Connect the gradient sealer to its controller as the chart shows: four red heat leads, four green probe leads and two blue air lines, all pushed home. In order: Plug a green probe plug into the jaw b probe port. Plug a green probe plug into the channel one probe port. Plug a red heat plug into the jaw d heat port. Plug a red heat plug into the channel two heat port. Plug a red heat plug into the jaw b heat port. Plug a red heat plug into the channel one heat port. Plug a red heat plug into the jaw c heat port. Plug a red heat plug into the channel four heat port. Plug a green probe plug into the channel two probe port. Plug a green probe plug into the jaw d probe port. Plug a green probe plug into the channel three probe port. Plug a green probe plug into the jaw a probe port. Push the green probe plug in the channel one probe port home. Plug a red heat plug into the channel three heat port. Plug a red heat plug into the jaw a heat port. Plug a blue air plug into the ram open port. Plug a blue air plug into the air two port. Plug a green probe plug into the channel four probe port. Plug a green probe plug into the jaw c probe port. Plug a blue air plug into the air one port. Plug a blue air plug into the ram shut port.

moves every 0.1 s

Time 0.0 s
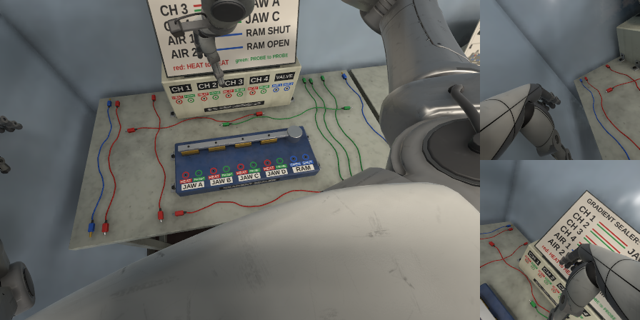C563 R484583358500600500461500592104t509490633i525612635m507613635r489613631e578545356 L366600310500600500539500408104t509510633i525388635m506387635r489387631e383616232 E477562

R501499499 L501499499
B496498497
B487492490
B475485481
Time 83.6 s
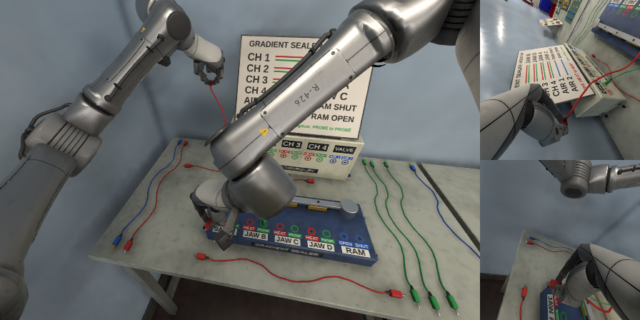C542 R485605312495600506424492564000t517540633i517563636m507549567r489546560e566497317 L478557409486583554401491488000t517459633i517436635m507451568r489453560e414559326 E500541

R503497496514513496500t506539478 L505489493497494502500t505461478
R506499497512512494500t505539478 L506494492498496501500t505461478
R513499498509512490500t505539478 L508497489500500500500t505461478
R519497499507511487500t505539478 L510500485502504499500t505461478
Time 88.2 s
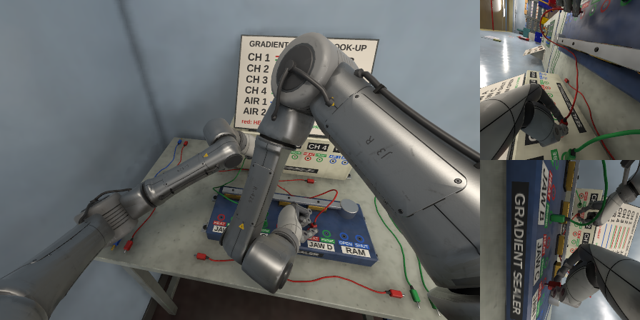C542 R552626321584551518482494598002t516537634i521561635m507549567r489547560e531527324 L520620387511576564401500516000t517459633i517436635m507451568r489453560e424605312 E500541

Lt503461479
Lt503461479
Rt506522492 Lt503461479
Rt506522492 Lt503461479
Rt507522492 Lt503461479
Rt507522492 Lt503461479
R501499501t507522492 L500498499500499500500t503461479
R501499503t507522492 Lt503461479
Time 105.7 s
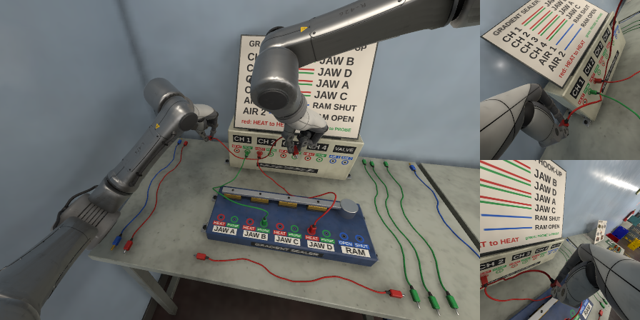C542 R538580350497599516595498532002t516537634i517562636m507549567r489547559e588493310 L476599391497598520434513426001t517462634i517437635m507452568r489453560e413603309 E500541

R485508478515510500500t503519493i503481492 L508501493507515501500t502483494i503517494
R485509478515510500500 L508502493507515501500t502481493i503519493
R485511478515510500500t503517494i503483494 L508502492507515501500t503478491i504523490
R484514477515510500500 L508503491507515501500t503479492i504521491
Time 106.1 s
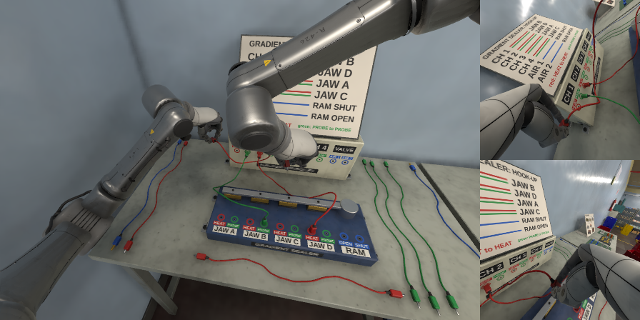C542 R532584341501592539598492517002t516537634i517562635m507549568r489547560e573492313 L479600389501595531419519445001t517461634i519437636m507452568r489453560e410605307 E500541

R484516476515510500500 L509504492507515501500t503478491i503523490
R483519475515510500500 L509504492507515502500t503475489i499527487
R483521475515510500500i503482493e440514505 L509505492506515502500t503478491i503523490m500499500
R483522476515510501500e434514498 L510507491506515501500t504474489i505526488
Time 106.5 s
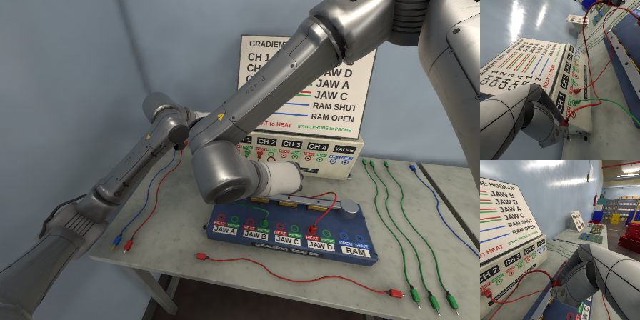C542 R525592332508581559600490500002t516538634i517562636m507549568r489547560e550497317 L483602386506592540408521467001t517461634i517438635m507452567r489453560e407606305 E500541

R482524476516510501500t503521492i504479491e437522499 L511508491507515501500t504471487i506529486
R481528476515510500500t504525490i505475488e441534500 L513509492507515502500t505467484i507532483
R482532477515510500500t503523491i504476490e448544501 L514511493507515502500t504471487i506529486
R482536480515510501500t503517494i502483493e462560507 L514514495507515501500t505468485i507532483
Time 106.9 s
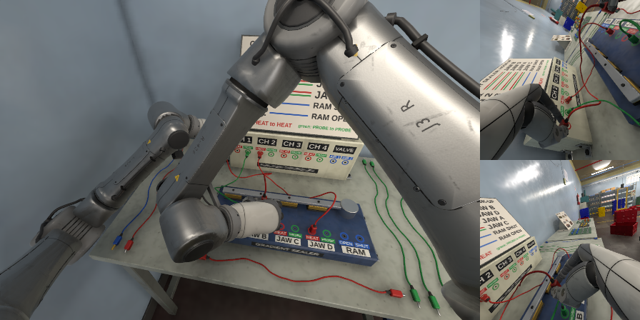C542 R517604323518564575598493483001t516538634i518561635m507549568r489547560e524511316 L489607384514587547402520491000t517461633i517437635m507451567r489453560e406607303 E500541

R482539484515510501500e478574513 L515517497506515501500t505465482i507536480
R484541493514509501500t503519493i502481492e492578514 L516520502506514502500t505464482
R488539503512507501500t504523491i504477490e499568509 L516522507505512502500t505465482
R495528515508504501500t504526489i505474488e503542505 L512520511503508501500t505465482i507536480e506501503
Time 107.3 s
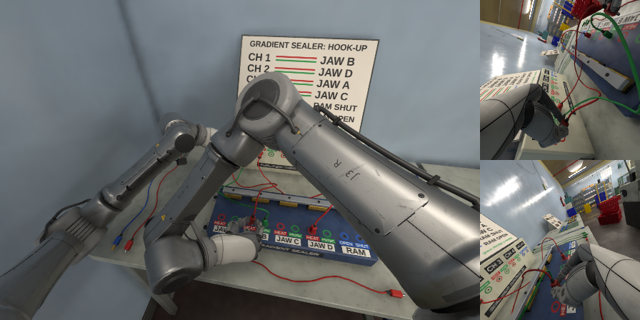C542 R510621320529548583595498468001t516538634i518562636m507549568r489547560e517543321 L496615385522583551402518513000t517461633i518438635m507451567r489453560e408608304 E500541

R500516521504502500500t504530487i505470485e507518504 L508514512502504500500t505465482e511500504
R502506514t505533485i503466482e505506503 L504506508t505465482
Rt506536482i506464479e505501502 Lt505465482
R502499500500499501500t505533484i506467482 Lt504472487i506530485
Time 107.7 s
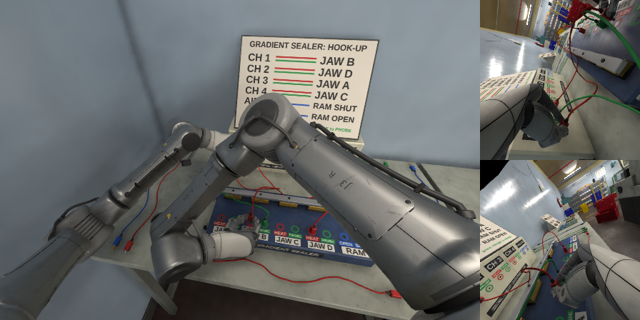C542 R510626326531545584594499466001t517538634i518561635m507549568r489547560e519548321 L497620389524582551403517517000t517461633i517437635m507451567r489453560e411608304 E500541

Rt504526489i504474488m500500499r500500499 Lt503479492i504522491m500500499r499499499
Rt504518494i503482493 L501499499t502485495i503517494
R501499500t503516494i502483493 Lt502484495r500500499
R501499500 L502499499r500501500
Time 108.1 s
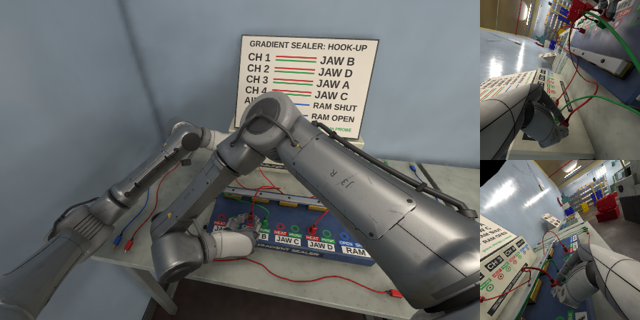C542 R510625326530545584594500466001t516538634i518562636m507549567r489547559e519548322 L497620389524582552403517517001t517461634i518437636m507451567r488452560e411608305 E500541

R502499500r500500501 L503499498
hold
hold
hold
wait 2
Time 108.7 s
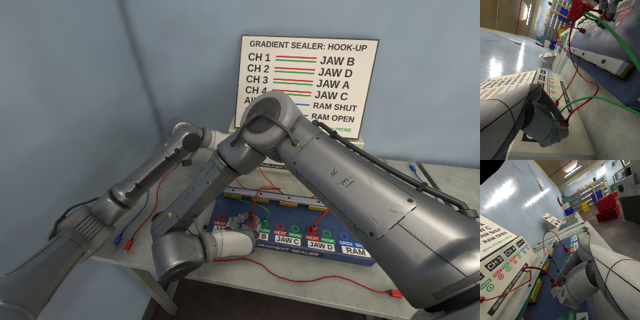C542 R510625326530545584594500466002t516537634i517562635m507549567r489547560e519548322 L498620388524582552403517517001t517462634i518437636m507451567r489453560e411608305 E500541

R500502500500500498500 L501499504
R500504501499500497500 L502498509
R500505500 L502498509
R501505499500500499500 L502499506
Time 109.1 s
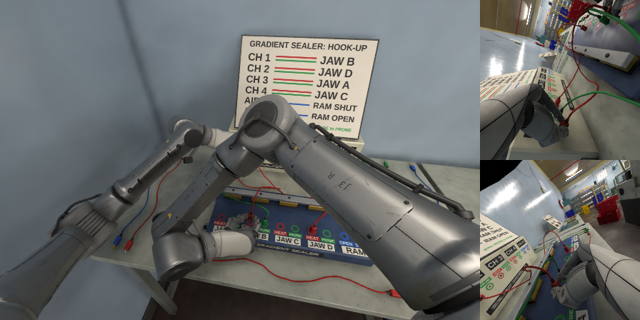C542 R510627327532545583594497466002t516537634i517562635m507549567r489547560e518549321 L498620392524582551403517517001t517462634i518437636m507451567r489453560e412607306 E500541

R501505499 L502499504
R501505500 L502499503
R501505500 L502500504t504481493i503519492m499500501
R502506500t504521493i504479492m500500501 L503501506t504478491i504523490
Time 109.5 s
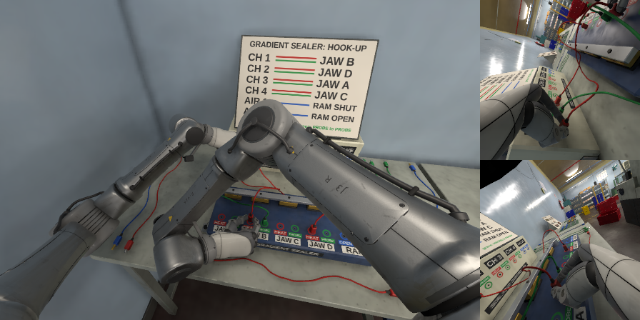C542 R510629327532544584594496466002t516538633i517562635m507549567r489547560e518551322 L499620394524582552403517517001t517461634i518437636m507451567r489453560e414606308 E500541

R502507501t504524491i505475489 L503501507t504474489i504526488
R501508501t505528489i506472487 L502501508t505470487i506529486
R501509501499502501500t505531486i505468483 L503500509501500503500t505467484i506532483
R501510502500504501500t504534484i507465481 L504500509501500504500t506464482i507536480
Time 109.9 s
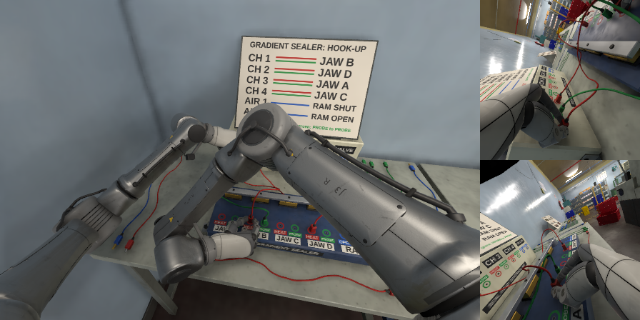C542 R510630328533545583594496465001t517538634i517562635m507549568r489547560e518553322 L499620396522583552403516517001t517461634i517438635m507451567r489453560e415605310 E500541

R502509503500501501500t505536482i508463479 L502500507501499501500t506464482i507535481
R502508503500497501500t504536482 L502500507500499497500t504465482i507536480
R503508503501497501500t504535482 L502501507500500497500t504465482
Rt504535483 Lt504465482
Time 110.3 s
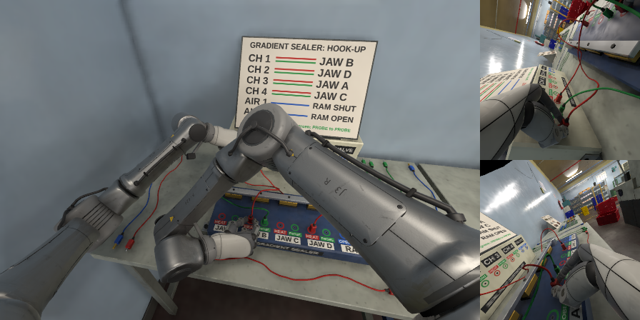C541 R510631328533545583594496465000t517539633i518562635m507549568r489547560e518553323 L499620397523583551403517517000t517461633i518438635m507451567r489453560e416605311 E500541

Rt504535483 L502500507t504465483
Rt504535482 Lt504465483
Rt504535482 L502500506t504465483
R502504503501499500500t504535482 L501500503t504465483
R502500502t504535483 L501499499t504465483
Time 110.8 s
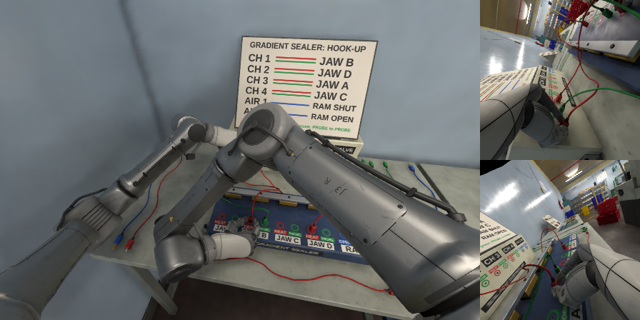C542 R510630328532546583594496466000t517539633i518562635m507549568r489547560e518553322 L499620396524582552403517517000t517461633i518438635m507451567r489453560e415605310 E500541

R502499502t504535483 L501499498t504465483
R502498501t504535482 L501499497t504465483
Rt504535482 Lt504465483
Rt504535482 Lt504467484i507533482
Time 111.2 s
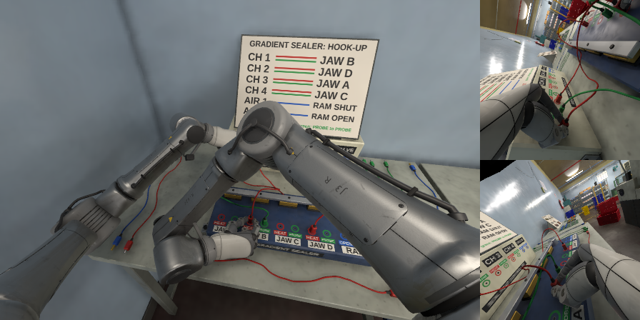C542 R510630327532546583594496466000t517539633i517562635m507549568r489547560e518552321 L499620395523582552403517517000t517461633i517438635m507451567r489453560e414605308 E500541

Rt504535482 Lt503475490i505526488m500500499
Rt504535482 Lt501483494i503518493r500499499
Rt504535482 Lt501484495i503517494
Rt504535482 Lt501483494i503517493r501500500
R501499500t504535482 L500499498t501483494m500500501r500501501
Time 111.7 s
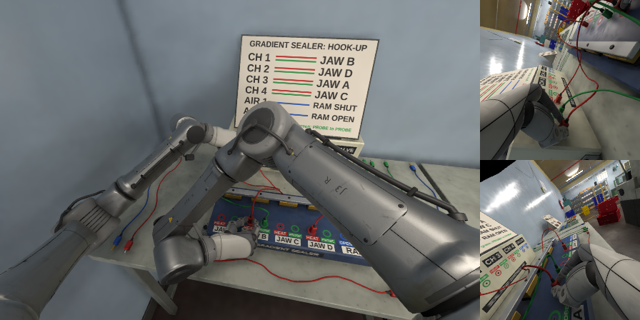C542 R510630327532546583594496466000t517539633i517562635m507549568r489547560e518552321 L499620394523582552403517517002t516462634i517438636m507451566r489453559e414605308 E500541

Rt504535482 Lt501483494
Rt504535482 L500498497t502479492i504521491
Rt504535482 Lt502476490i505525489
Rt504535482 Lt503472488i505528486
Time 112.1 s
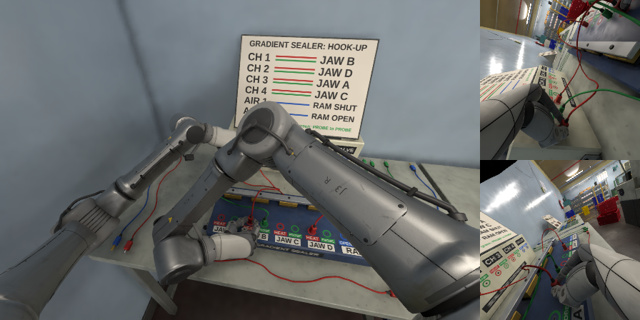C542 R510630326532546583594496466000t517539633i517562635m507549568r489547560e517552321 L499620394524582552403517517001t517462634i517438635m507451567r489454560e414605308 E500541

Rt504535482 Lt503469486i506532484
R501500500t502519493i504480492 L500499498t501484494i503517493
R501502500t500499500i500499500 L501499500t500501500i499500500
R501503500i499501500 L501499501i500499500
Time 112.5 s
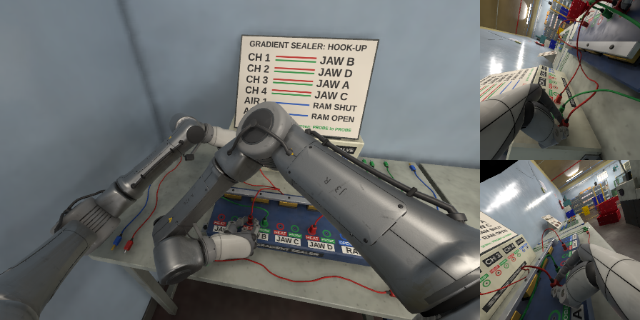C542 R510630327532545583594496466003t516537634i518563636m507549568r489547560e517552321 L499620395524582552403517517003t516463634i517437636m507451567r489454560e414605308 E500541

Ri499501500 Lt500501500i500499500
Rt500500499i499500499 L501499501
Ri499500499 Lt500501500i500499500
Rt499496500i498504499 Lt499505500i499495500
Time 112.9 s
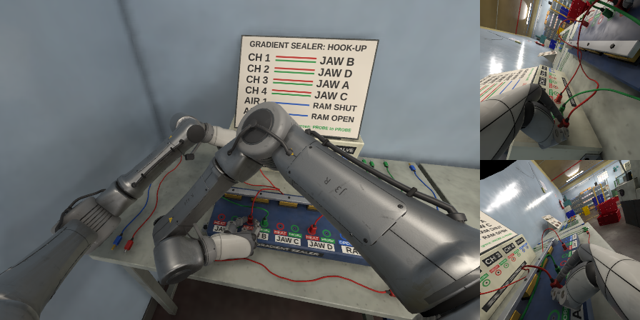C542 R510630327532546583594496466005t516536633i517564635m507549568r489547560e518552321 L499620395524582552403517517005t516464634i517435636m507451567r489454560e414605309 E500541

Rt499492500i499509499m500501504r500499502 Lt499508500i499492499m500499504r500502505
R501500499t499493501i499509500m500499507r501497508 L500497497t499506500m500501505r501503507
R501495497t499496501i499505501m500497507 L500494493i500497500m500502509r501503507
R502487495501499500500i500500501m500499506r500498512 L499489489m500501505r500501506
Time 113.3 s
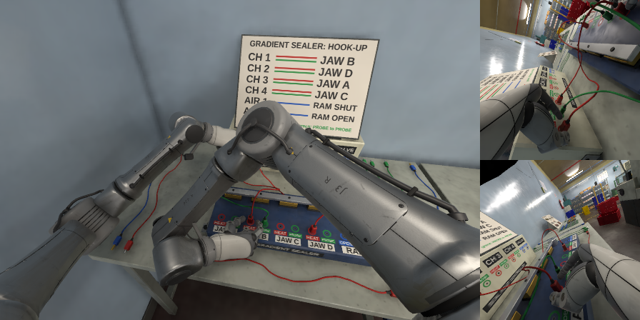C542 R510629326532546583594496466016t515528634i516574636m507546575r490544567e518551321 L498618393523582552403517517014t515471634i516427635m507453575r489457567e413605308 E500541

R503479492500499500500t500501500m500501504r500500507e499480500 L499483486500499500500r500500504e497500499
R507471490498498500500t500501500m500501504r500500503e501471500 L499477484499498500500m500500502r500500503e494497499
R512464490497497499500e503459499 L501471483499497500500m500500502
R517462492495496498500e501447494 L503467486499496500500m500500502r500500501
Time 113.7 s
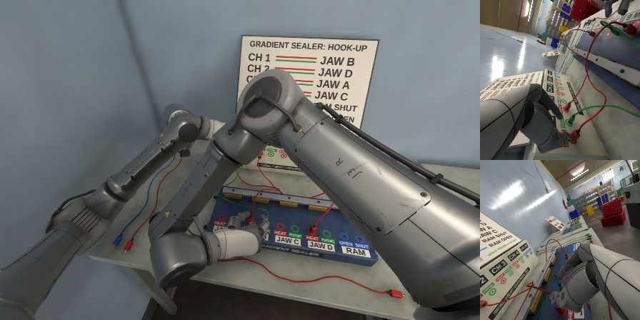C542 R513616322528549583596494471015t515529634i516572636m507547579r490543572e518539321 L498608387522583552402518513015t515471634i517427635m507453577r489457571e410604307 E500541

R521461494493495497500m499500501r500500499e501441489 L504465488498495501500m500500502
R524461495492494496500e510442490 L505465491497493501500m500500502
R526462496490493496500e513442486 L506465493497492500500m500500502
R527465497489492496500e517443484 L507467494497492500500
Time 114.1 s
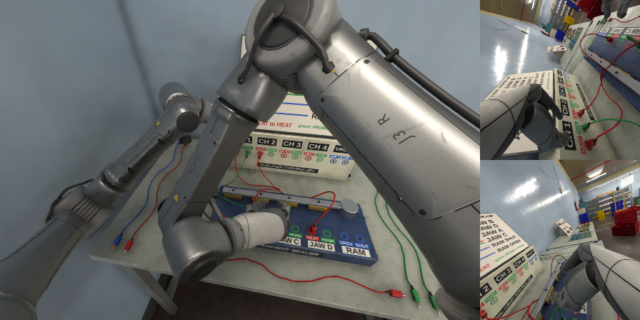C542 R523600321522558579598486483014t515529634i516572636m506547580r490543571e521513315 L499593384516585550402517502015t515471634i517428635m507453579r489457571e411599311 E500541

R527467497489492496500e526452488 L506469495498492501500
R526471498489492495500e529457488 L505473497498492501500
R525475499489491495500e526458484 L505477498497491501500
R523479499488491495500e529464485 L504480498497491501500
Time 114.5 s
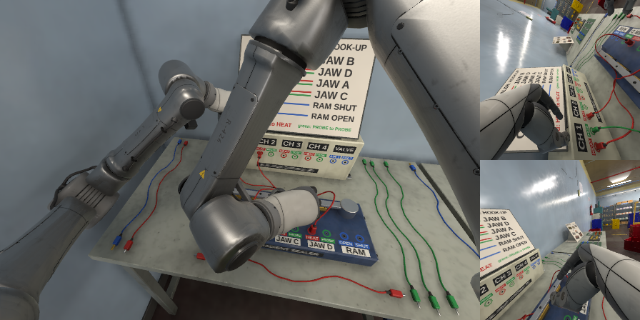C542 R533588320515570570598478500014t515529634i516572636m506547580r490543571e531492309 L501582383508587548402516488015t515471634i517428635m507453580r489457571e415592316 E500541

R522481499488492496500e536473490 L503482497497491501500
R520484500489492496500 L503485498497491501500
R519487500489491496500 L503487499498491501500
R517490500489491496500 L502491498498492501500
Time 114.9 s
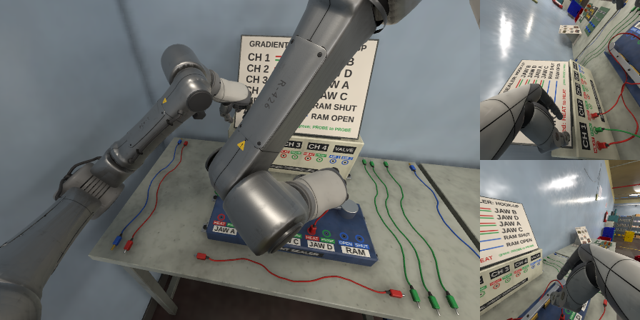C542 R541583320511580558595474518015t515529634i516572636m506547580r490543571e547481305 L501576383501589545404514474015t515471634i517428635m507453580r489457571e418588320 E500541

R515491500489491496500 L500492498497492501500
R515493499489490496500 L499494498497491500500
R515495499488489495500 L499496497497490500500
R511496499490492496500 L500497497498492501500
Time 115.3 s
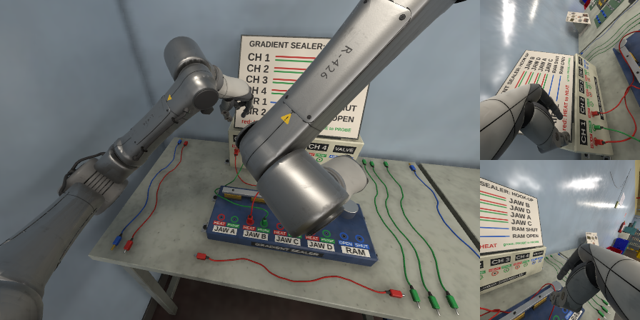C542 R548581320508589545589473537014t515529634i516572636m506547580r490543571e564476301 L500574382495591541409512461015t515471634i517428635m507453580r489457571e420586321 E500541

R505498499 L500498498499496501500
hold
hold
hold
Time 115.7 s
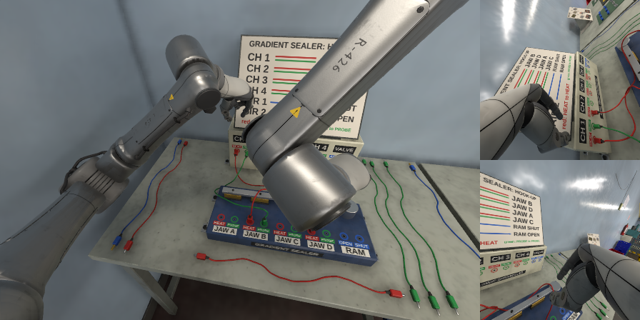C542 R548580320508590543588473539015t515529634i516572636m506547580r490543571e567475299 L500574382493591540410511459015t515471634i517428635m507453580r489457571e421585322 E500541

R500499499500500500500
hold
L501499499 B495496504
B486488510
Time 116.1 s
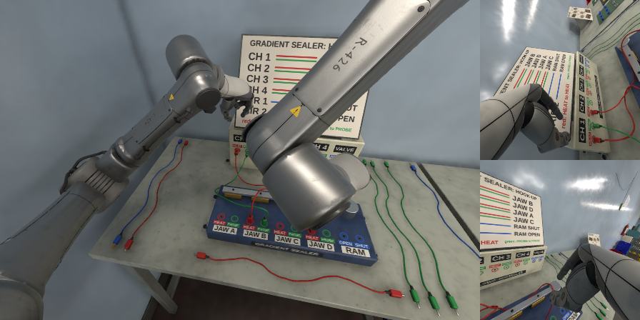C542 R548580319509590543588473539014t515529634i516572636m506547580r490543571e568475299 L500574381493592540410511459015t515471634i517428635m507453580r489457571e421585322 E500541

B476480517
B467473523
B460467528
R502500497 B455463532
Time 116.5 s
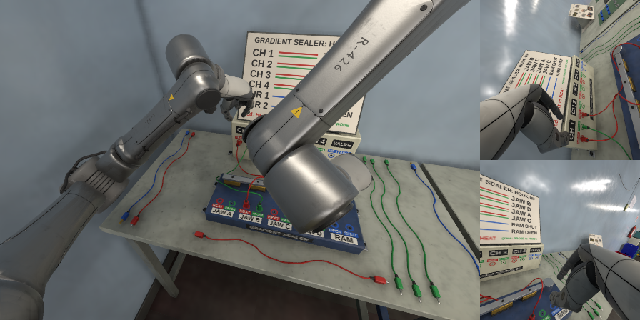C542 R548580319509590543588473539014t515529634i516572636m506547580r490543571e567475301 L500574381493591540410512459015t515471634i517428635m507453580r489457571e421585325 E500541

B453460534
B453459534
B454460534
B457464531
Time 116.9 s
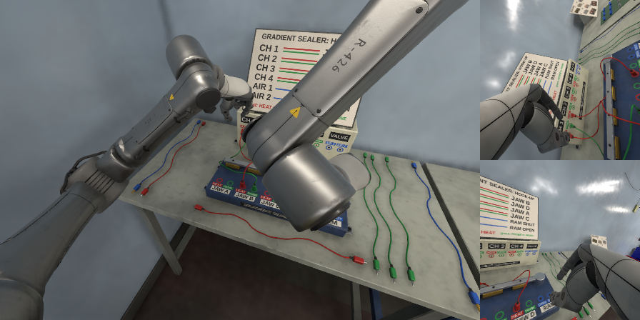C542 R548581320508590543588473539015t515529634i516572636m506547580r490543571e566476302 L500574382493591540410511459015t515471634i517428635m507453580r489457571e420585325 E500541

B462469527
B470476521
B480483515
B489491508
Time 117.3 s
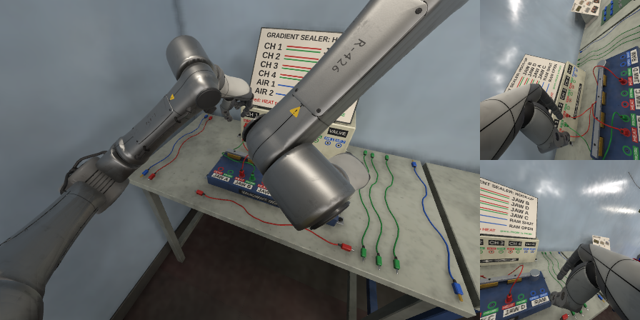C541 R548580321508590543588473539015t515529634i516572636m506547580r490543571e567476301 L500574383493591540410511459015t515471634i517428635m507453580r489457571e420585323 E500541

R498500502
hold
hold
hold
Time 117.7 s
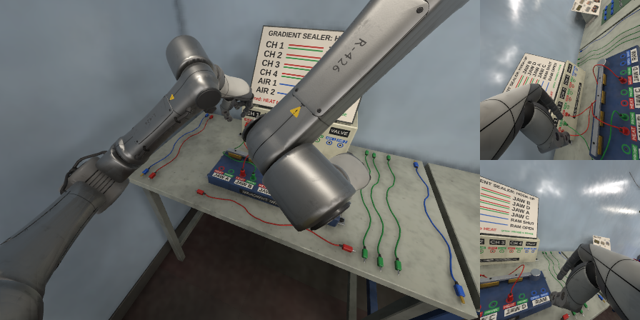C542 R548581320509590543588473539015t515529634i516572636m506547580r490543571e568475299 L500574382493591540410511459015t515471634i517428635m507453580r489457571e421585321 E500541

hold
hold
hold
hold
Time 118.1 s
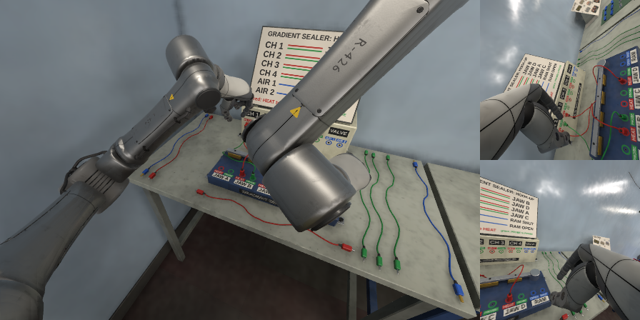C542 R548580320508590543588473539015t515529634i516572636m506547580r490543571e567475300 L500574382493591540410511459015t515471634i517428635m507453580r489457571e421585322 E500541

hold
hold
R503499499496497497500 L499500497501497502500
R506500499491494494500 L498501496502493503500
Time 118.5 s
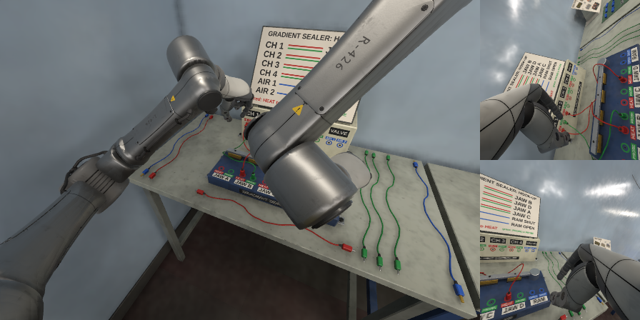C542 R549580320510591539586472543015t515529634i516572636m506547580r490543571e568475299 L500574381490591541411510456015t515471634i517428635m507453580r489457571e421585322 E500541

R508501499488493493500 L497502496502491504500
R509503500487493492500 L496504495502490504500
R510505500487492491500 L494507494502490504500
R510506499487492491500 L492509494502490504500
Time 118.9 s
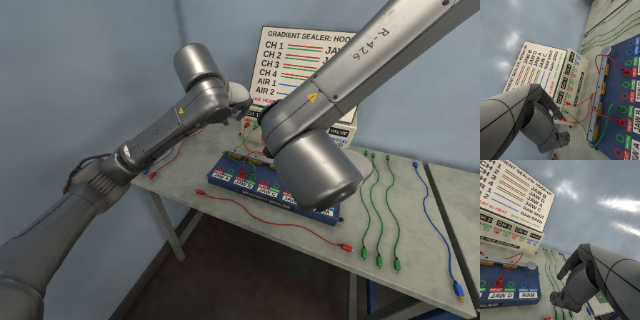C542 R553583319519596522577472558015t515529634i516572636m506547580r490543571e575476299 L497577380479589541418507444015t515471634i517428635m507453580r489457571e422586322 E500541

R510508499486492491500 L490511494502490505500
R511511499486492491500 L490513493502490505500
R513513498487492492500e506508506 L488515492502490505500
R513515498487492492500 L487518491502490505500
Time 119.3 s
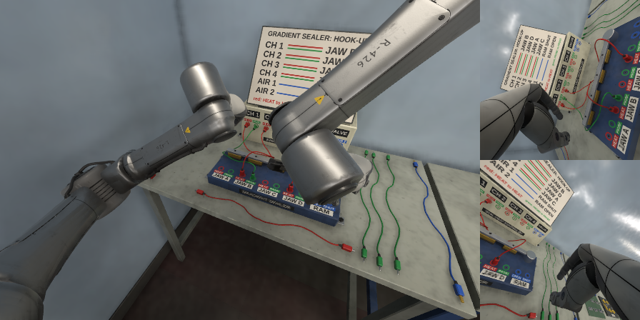C542 R558587319528596507567475570015t515529634i516572636m506547580r490543571e579478300 L492582377469586540426504433015t515471634i517428635m507453580r489457571e421589320 E500541

R513518497487492491500 L486521490502490504500
R514521497487492491500 L484524490501490504500
R515524497487492492500 L482528489501490505500
R516528497487492492500 L481532489502490505500
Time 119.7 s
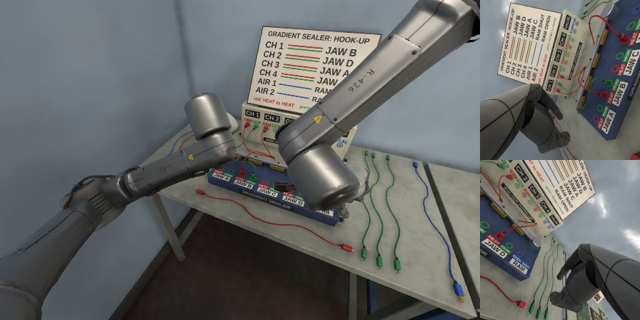C542 R566598317542590490553484583015t515529634i516572636m506547580r490543571e579485306 L483595373456582536438501422015t515471634i517428635m507453580r489457571e418595316 E500541

R517533496487492491500 L479537488502490505500
R517536496488493492500e499535525 L477541487502491505500
R516539496489494493500e506542525 L477544487502492504500
R516540495490494494500e511548524 L480545488501492503500
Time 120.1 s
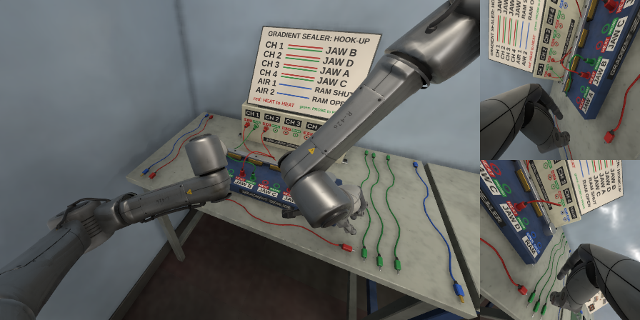C542 R574614315554581479543495590014t515529634i516572636m506547580r490543571e579500317 L473613367447578532449501414015t515471634i517428635m507453580r489457571e412605307 E500541

R514540496493495495500e512549522 L483543490501494503500
R511538497495496496500e505544518 L486540492501496502500
R507534497497497498500e497536513 L490536494500497501500
R503527497499499499500 L494529496500498501500
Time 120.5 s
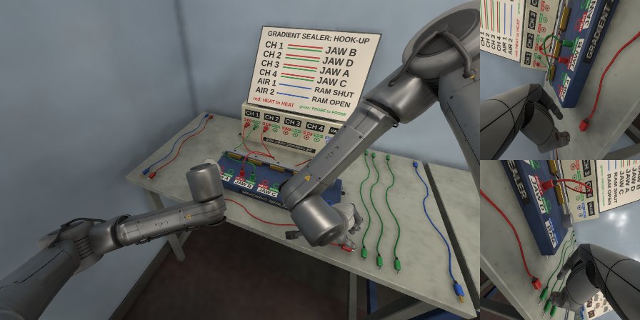C542 R579630314560577476538500593014t515529634i516572636m506547580r490543571e581519325 L468630364443577529454500411015t515471634i517428635m507453580r489457571e406613298 E500541

R501515498 L497516497
hold
hold
hold
